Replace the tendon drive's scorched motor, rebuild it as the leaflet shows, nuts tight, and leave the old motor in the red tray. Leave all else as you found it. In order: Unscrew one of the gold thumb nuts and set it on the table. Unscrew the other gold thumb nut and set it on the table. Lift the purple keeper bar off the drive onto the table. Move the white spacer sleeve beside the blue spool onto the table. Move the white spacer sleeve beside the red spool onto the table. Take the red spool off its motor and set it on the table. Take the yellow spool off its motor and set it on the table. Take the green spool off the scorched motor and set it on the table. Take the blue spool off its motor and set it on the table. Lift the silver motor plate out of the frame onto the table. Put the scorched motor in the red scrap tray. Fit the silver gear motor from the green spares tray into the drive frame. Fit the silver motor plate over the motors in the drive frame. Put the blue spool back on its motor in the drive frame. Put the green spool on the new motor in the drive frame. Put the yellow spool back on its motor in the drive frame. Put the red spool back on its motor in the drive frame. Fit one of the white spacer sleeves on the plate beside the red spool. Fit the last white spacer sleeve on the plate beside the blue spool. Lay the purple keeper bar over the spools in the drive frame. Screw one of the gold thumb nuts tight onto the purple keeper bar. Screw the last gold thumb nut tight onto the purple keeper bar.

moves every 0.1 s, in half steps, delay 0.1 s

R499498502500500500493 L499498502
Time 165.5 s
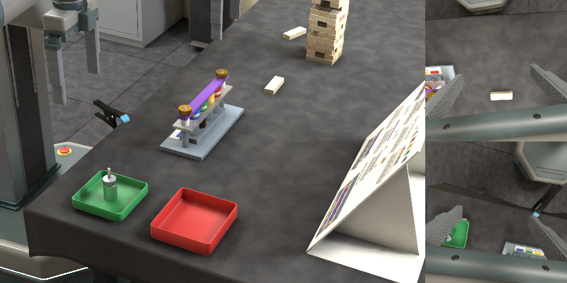C533 R439668564500600500533500595128e377631515 L514671650500600500532500595128e531616732

R512494503500526500500 L495498517
R531490502500566500492 L491498541
R551484504500600500500 L486498573
R565480505498618499493 L481500599
R571478507498622499500 L477500614
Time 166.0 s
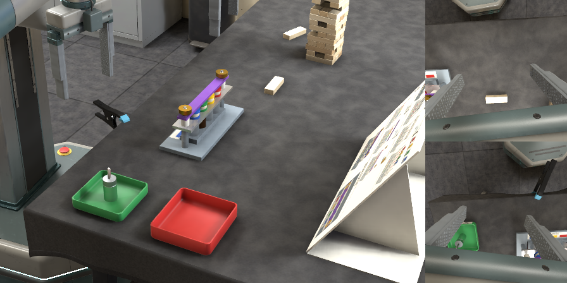C533 R444667564500600500566500575106e382632515 L512671658500600500532500595128e531616738

R571478507498622499492e574482502 L476500618
R571478505500622500500 L477498608
R572478503500624500493 L481498590
R572478503501624498500 L487498563
R572480503499624498492e535414508 Le493504527
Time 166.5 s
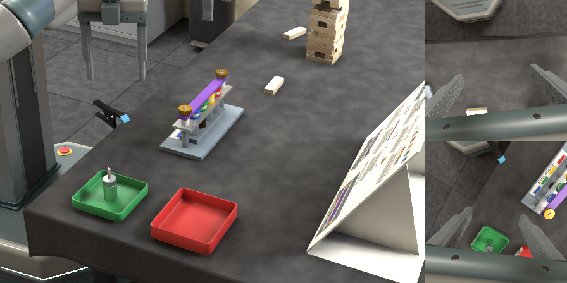C533 R460662565499600500600501493091e399630516 L508671680501600499532500595128e528618760

R572480503499622498500e530402510
R572478501498628499493 L497498503
R577474500499636498500
R574478504499630498493e555452519
R574478504499624498500e552452521
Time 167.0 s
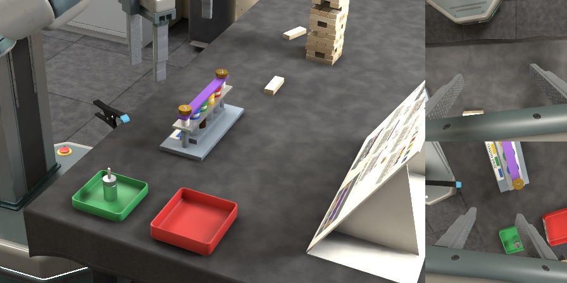C533 R476658565499600500555501416069e409617518 L508671682500600500532500595128e527618763

R571478505499624498492
R567478504499622498500
R563480505499622498500
R547486503499598498500
R526490503499558498500
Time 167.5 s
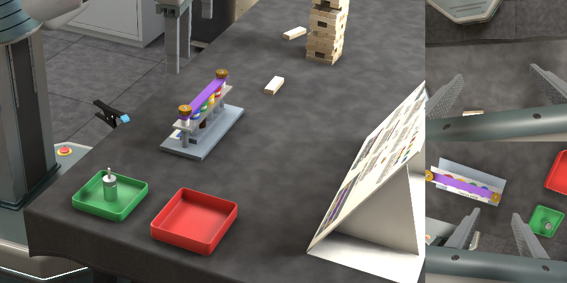C533 R491654566499600500467500406061e420609523 L508671682500600500532500595128e527618763

hold
hold
R498498501500500500500
hold
hold
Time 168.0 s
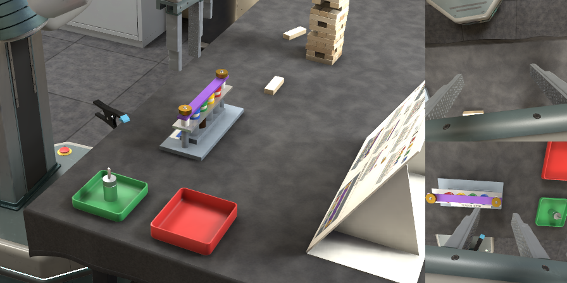C533 R493654566500600500452500413061e423608524 L508671682500600500532500595128e527618763

hold
hold
R497496503 L497496503
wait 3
R498500501500506500496
R498514501500538500500
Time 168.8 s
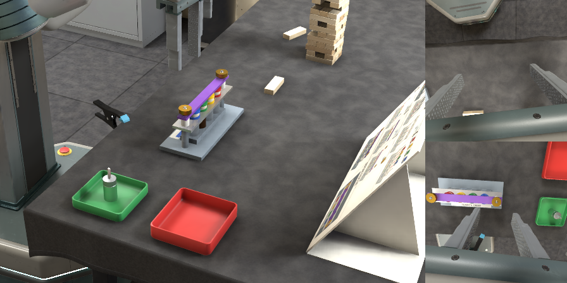C533 R493653566500600500452500412061e423608524 L507671682500600500532500595128e527618764

R498530499500574500494e495504496
R500544500500602500500e495506496
R500550500501610498496
R500552500501612498500
R500552500500614500496
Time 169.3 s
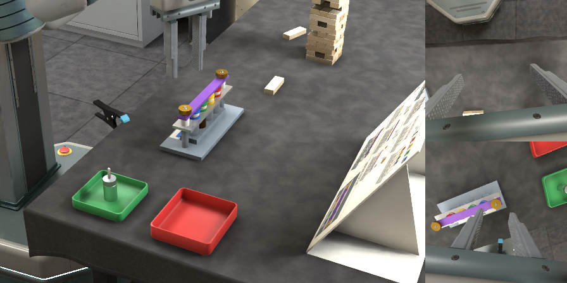C533 R493660566500600500415500448049e421609523 L507671682500600500532500595128e527618764

R500552500500614500500
R500552500500614500496
R498550499500612500500e499512498
R498544499500606500500
R498530499500576500500
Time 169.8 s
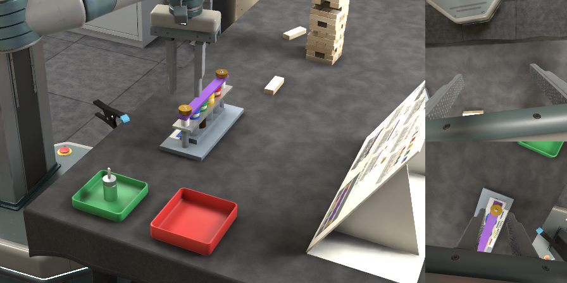C533 R493672566500600500404500529041e420613522 L508671682500600500532500595128e527618764

hold
hold
R499498502500502500500
hold
hold
R497510503
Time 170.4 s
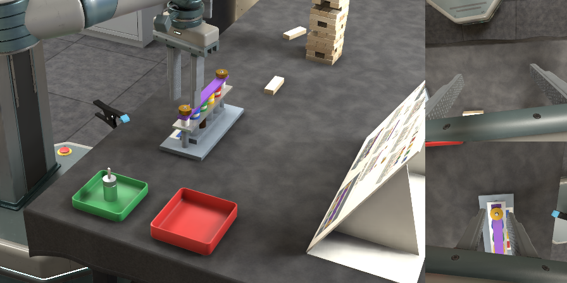C533 R493676565500600500419500559041e420614522 L507671682500600500532500595128e527618764

R496522505
R497528503
R499524502
R498518501
R498512501
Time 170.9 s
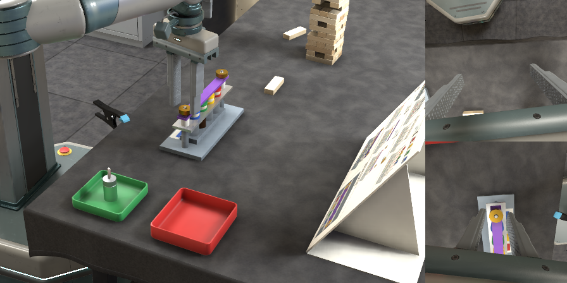C533 R493680566500600500419500559041e420615522 L507671682500600500532500595128e527618764

hold
R499500502
hold
R499498502498500499460
hold
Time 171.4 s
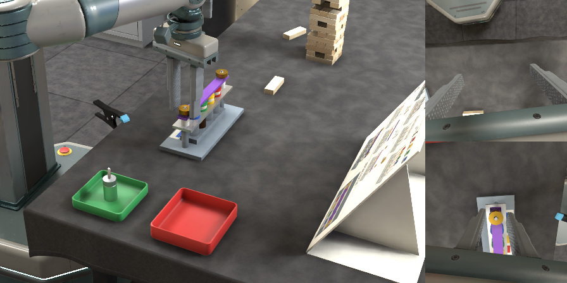C533 R493682566500600500419500559041e420616522 L507671682500600500532500595128e527618764

hold
hold
R498496501500476500500
R498496501500432500500
R498496501500392500500e502502501
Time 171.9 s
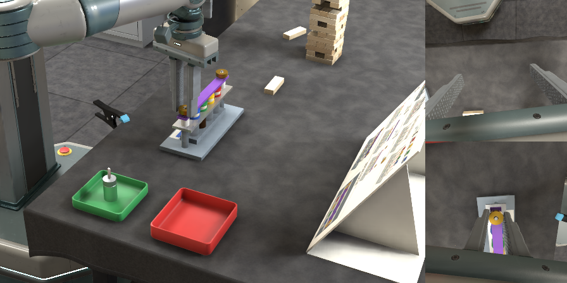C533 R493682566500600500418500557026e420616522 L507671682500600500532500595128e527618764

R498496501500370500500
R498496501500366500500
R498496501500364500500
R498496501500364500500e504504501
R498496501500364500500
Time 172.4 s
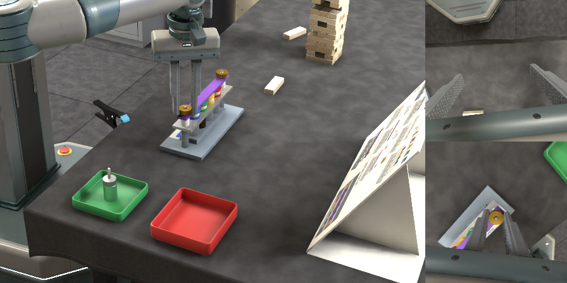C533 R493682566500600500404500472026e420618522 L508671682500600500532500595128e527618764

R498496501500364500500
R498496501500364500500
R498496501500364500500e504504501
R498496501500364500500
R498496501500364500500
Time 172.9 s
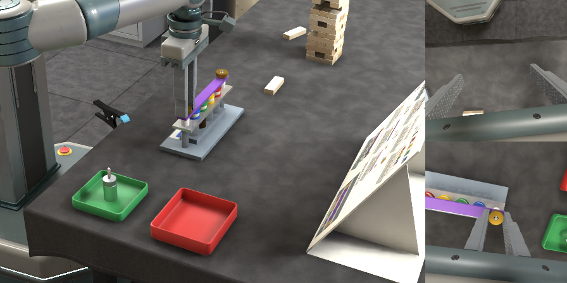C533 R493682566500600500473500404026e420619521 L508671682500600500532500595128e527618764

R498496501500364500500
R498496501500364500500e504504501
R498496501500364500500
R498496501500362500500
R498496501500362500500
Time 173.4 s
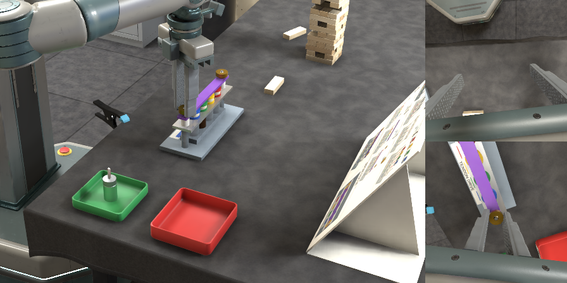C533 R493682566500600500568500426026e420620521 L508671682500600500532500595128e527618764

R498496501500364500500e504502501
R498496501498364499500
R498496501498364499500
R498496501498364499500
R498496501500364500500e504504501
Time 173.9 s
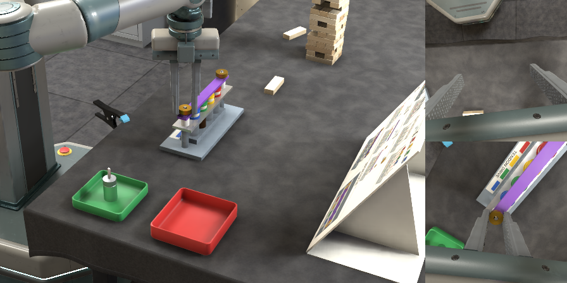C533 R493682566500600500598500519026e421621521 L507671682500600500532500595128e527618764

R498496501500364500500
R498496501500364500500
R498496501500364500500
R498496501500364500500e504504501
R498496501500362500500
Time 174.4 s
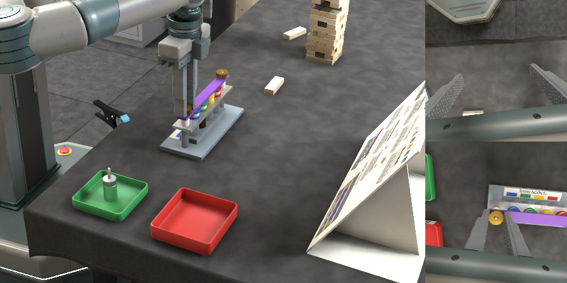C533 R493682566500600500536500593026e421622521 L507671682500600500532500595128e527618764

R498496501500388500500
R498496501500430500500
R499496502500472500511
hold
hold
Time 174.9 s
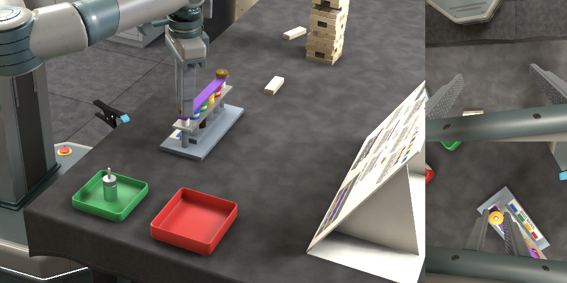C533 R493682566500600500466500594037e421623521 L507671682500600500532500595128e527618764

hold
R498498501500524500500
R498498501500566500500e505494504
R498498501500606500500
R499498502500628500500
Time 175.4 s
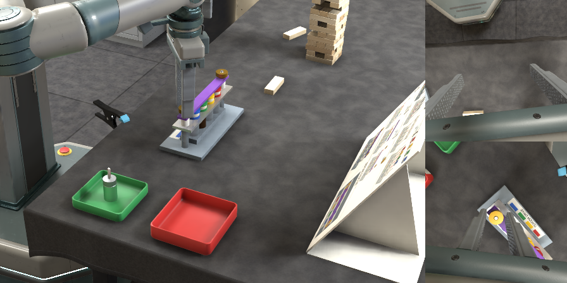C533 R493681566500600500479500598037e421623521 L507671682500600500532500595128e527618764

R499498502500636500500
R498498501500636500500e502494501
R498498501500636500500
R498498501500636500500
R499498502500636500500e502494501
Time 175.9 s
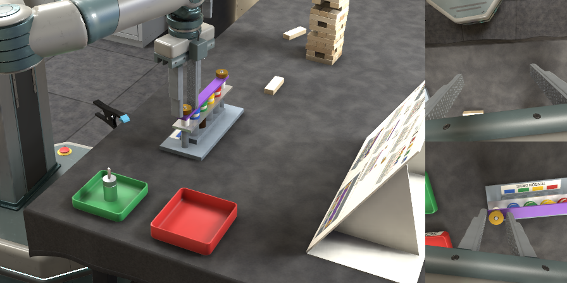C533 R493681566500600500570500572037e421621521 L507671682500600500532500595128e527618763

R499498502500636500500
R499496502500636500500
R498498501500638500500
R498498501500638500500e500494500
R498498501500636500500
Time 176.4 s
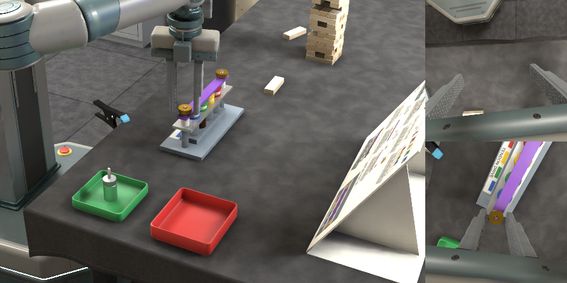C533 R493681566500600500598500478037e421620521 L507671682500600500532500595128e527618764

R499498502501636498500
R499498502501636498500
R499498502500636500500e500492500
R498498501500636500500
R498496501500636500500
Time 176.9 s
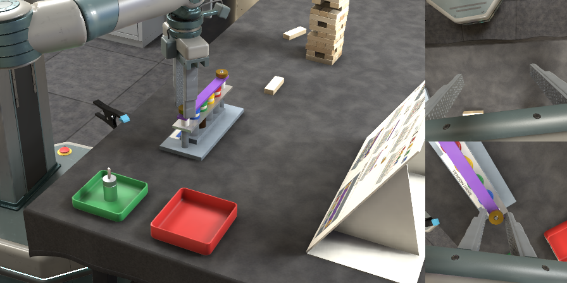C533 R493682566500600500533500406037e420619521 L507671682500600500532500595128e527618764

R499498502500636500500
R499498502500636500500
R499498502500636500500e505490504
R498498501500636500500
R498496501500636500500
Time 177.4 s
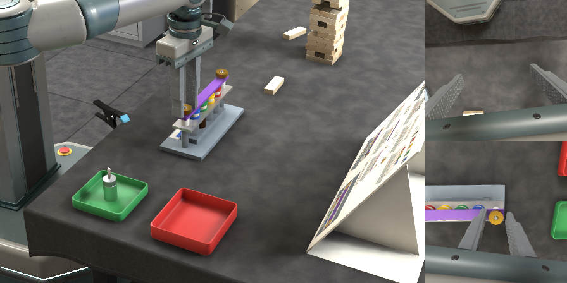C533 R493682566500600500437500422037e420618521 L507671682500600500532500595128e527618764

R498498501500636500500
R499498502500636500500
R499498502500636500500e507492504
R499498502500636500500
R498498501500612500500
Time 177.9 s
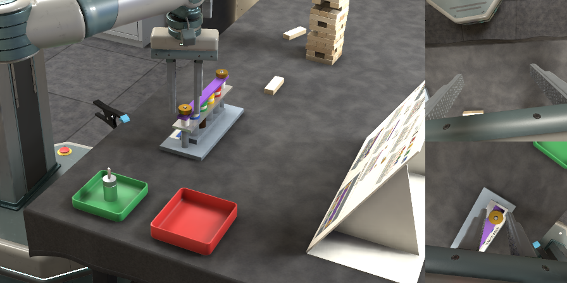C533 R493682566500600500401500512037e420617522 L507671682500600500532500595128e527618763

R498498501500570500500
hold
hold
hold
hold
